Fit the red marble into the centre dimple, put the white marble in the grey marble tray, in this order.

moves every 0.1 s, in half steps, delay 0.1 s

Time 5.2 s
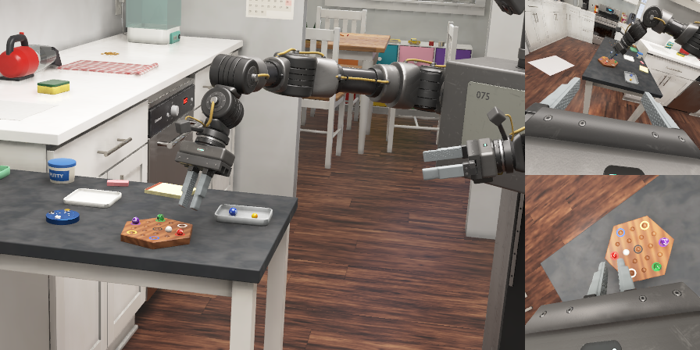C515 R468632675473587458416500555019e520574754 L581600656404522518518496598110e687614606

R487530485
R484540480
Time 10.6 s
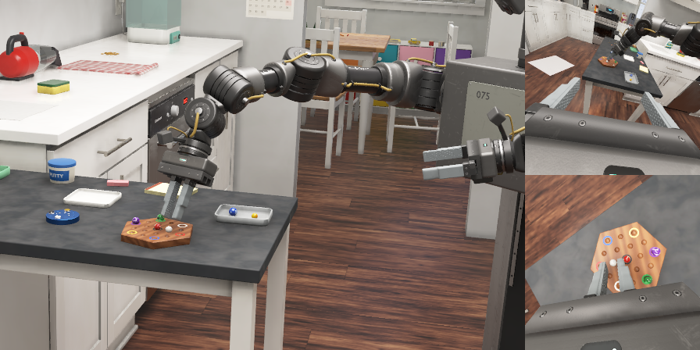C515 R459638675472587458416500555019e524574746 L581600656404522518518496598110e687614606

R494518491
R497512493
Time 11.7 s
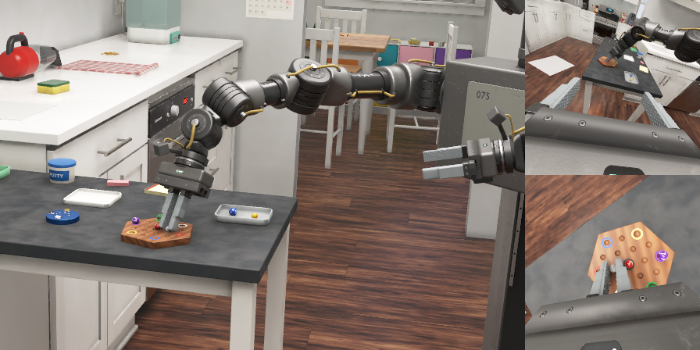C515 R457643673473587458416500555013e527579741 L581600656404522518518496598110e687614606

hold
R500500500500500500496
R500498500
R500480500
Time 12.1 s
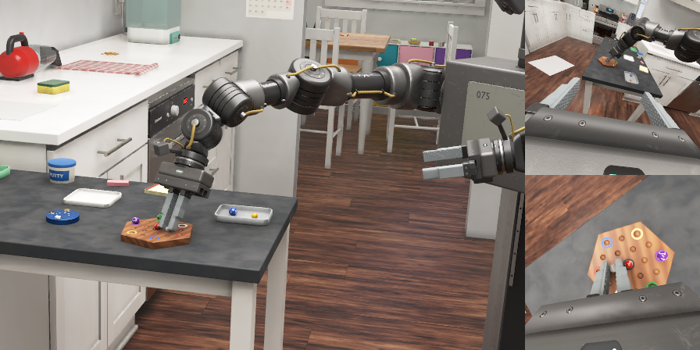C515 R457643673473587458416500555013e527579741 L581600656404522518518496598110e687614606

R503460503
R523444519504492499500
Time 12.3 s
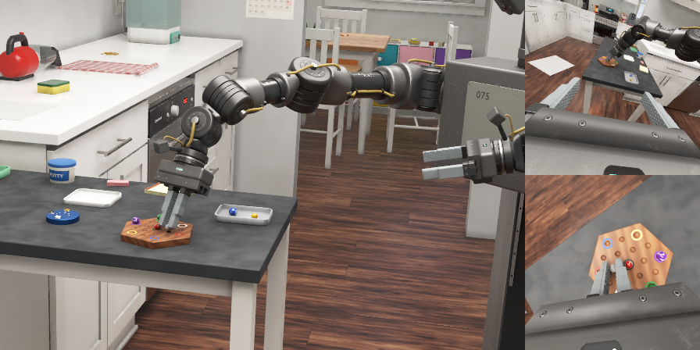C515 R457641672473587458416500555013e527578741 L581600656404522518518495598110e687615606

R543446540507484495500
R559460558509480496500
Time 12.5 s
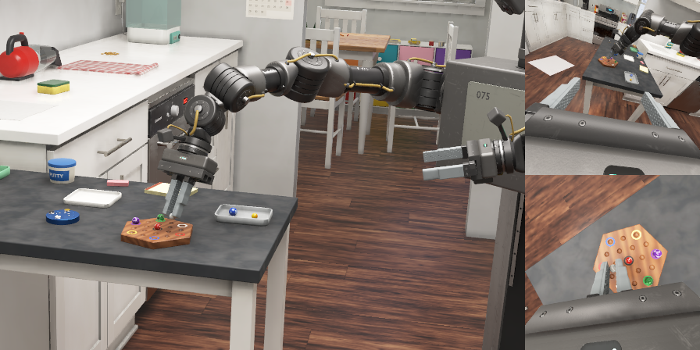C515 R460635675474587459414499552013e525573744 L581600655404522519518495598110e687615606

R571480568509478494500
R579494572509476494500
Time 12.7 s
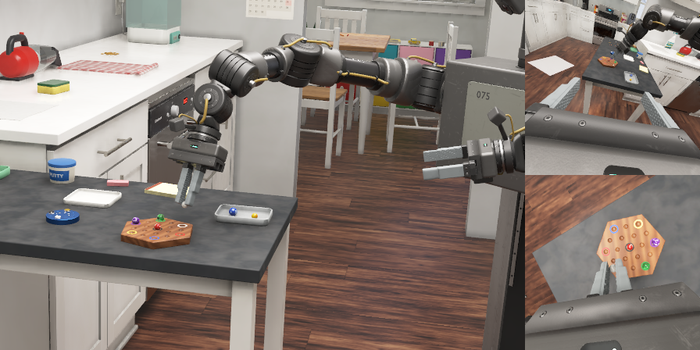C515 R467632681478589460411498545013e521566755 L581600656404522519518496598110e687615606

R581500572511476494500
R579502572511476494500
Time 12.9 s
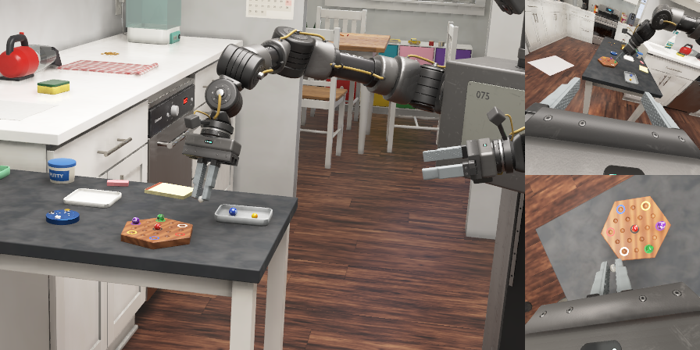C515 R475631689483591461407499538013e518563767 L581600656404522519518496598110e687615606

R575504569511478494500
R567508561509482494500
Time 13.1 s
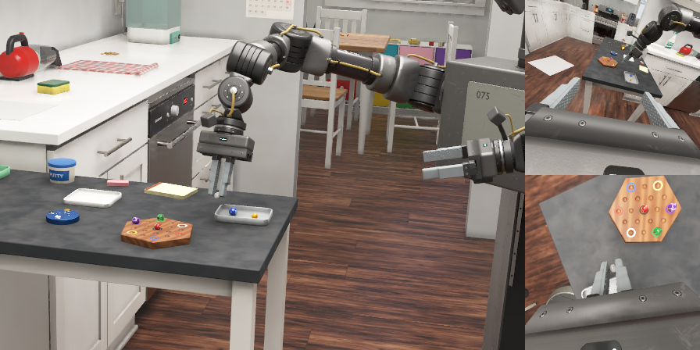C515 R483631696487592464405498530013e516561776 L581600656404522519518496598110e687615606

R553512548507486495500
R532516531
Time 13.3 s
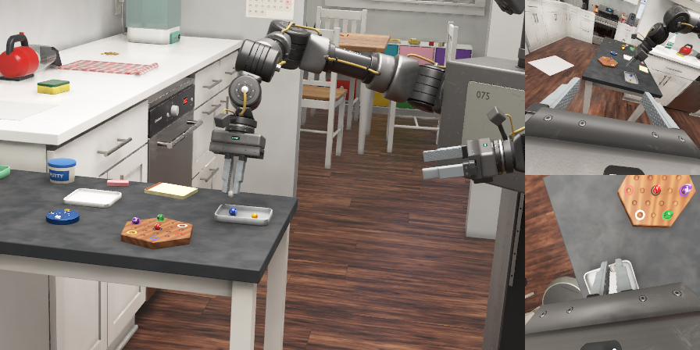C515 R490632702491593466403499524013e516561783 L581600656404522519518496598110e687615606

R517514516502496498500
R507510506
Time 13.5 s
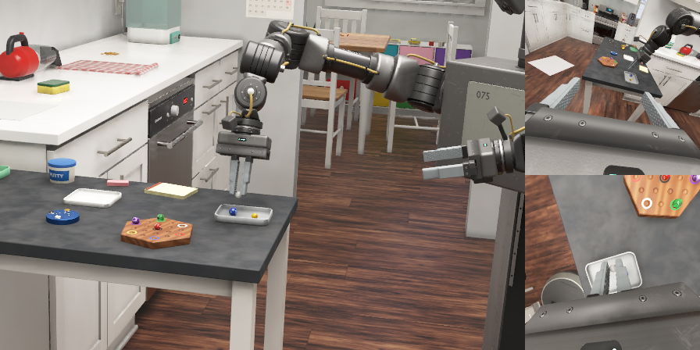C515 R492634705492594467402499522013e515561786 L581600656404522519518496598110e687615606

hold
hold
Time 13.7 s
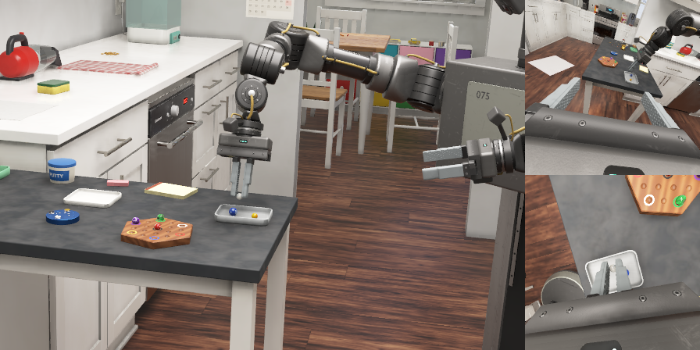C515 R493635705492594467402499521013e515562787 L581600656404522518518496598110e687614606

hold
hold
R500516500
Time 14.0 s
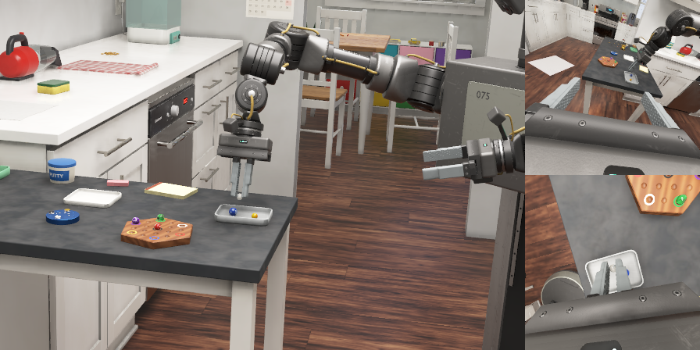C515 R493635705492594467402500521013e515562787 L581600656404522518518496598110e687614606

R500534502
R500542502
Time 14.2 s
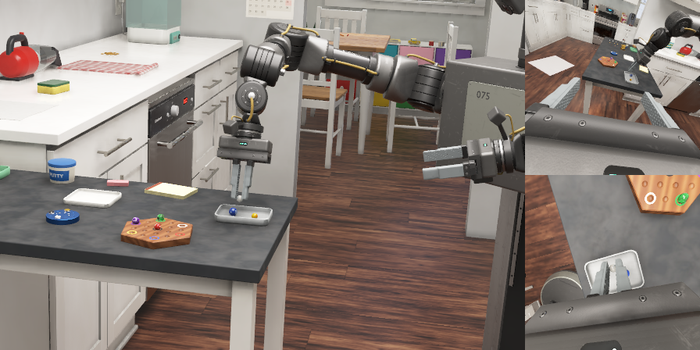C515 R493637705492594467402499521013e515562787 L581600656404522518518496598110e687614606

R500538502
R502530502
